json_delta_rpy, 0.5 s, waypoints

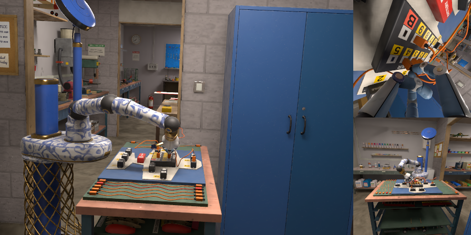R 603 29 100, -28 65 -71, -22 67 71, 14, tips 0 27 99, 8 4 140, -7 4 140. Base. Camera 1235 -1592 555, -34 93 -15, 93 35 4

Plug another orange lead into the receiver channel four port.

{"arm": {"position": {"x": -0.5, "y": 0.4, "z": -14.3}, "rotation": {"roll": -0.2, "pitch": 0.2, "yaw": 0.1}, "grip": 0.00, "thumb": {"thumb_x": 0.0, "thumb_y": 0.7, "thumb_z": 0.5}, "index": {"index_x": -11.3, "index_y": -5.2, "index_z": -6.7}, "middle": {"middle_x": 12.2, "middle_y": -4.5, "middle_z": -6.9}}, "base": {"forward": 0.0, "left": -0.1, "turn_left": 0.0}}
